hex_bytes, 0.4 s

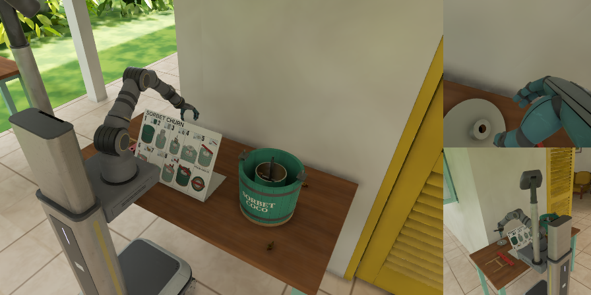R -171 874 1463, -1 100 1, 90 0 43, 53, tips 13 7 104, 18 72 105, 3 72 105. Base. Camera 1700, 0 59 81, 100 -1 0

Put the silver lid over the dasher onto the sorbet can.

82C7E690080C7F87DB58D800800800800800800800800800800800800
